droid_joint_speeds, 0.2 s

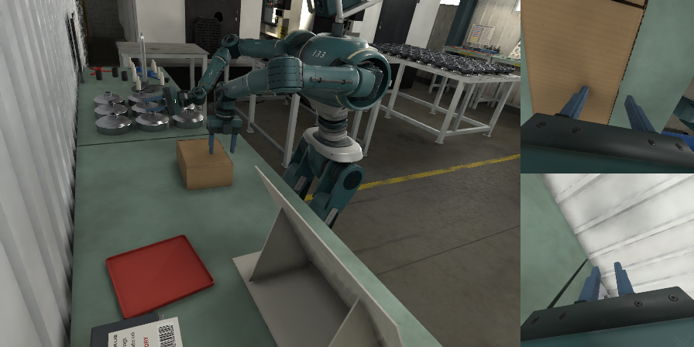R joints 88 48 -123 93 -29 -47 52, 658 -268 1015, 99 8 -14, 15 -18 97, 26. L joints 98 16 -115 98 92 -66 -9, 431 32 945, 5 0 -100, -100 -1 -5, 66. Torso joints 461. Base. Camera 710 1050 1454, -34 -80 -49, -93 34 9

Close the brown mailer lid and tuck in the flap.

[0.00, 0.00, 0.00, 0.00, 0.00, 0.00, 0.00, 0.76, -0.03, -0.01, 0.00, -0.03, 0.02, 0.00, -0.06, 0.40, 0.000, 0.000, 0.000, 0.00]
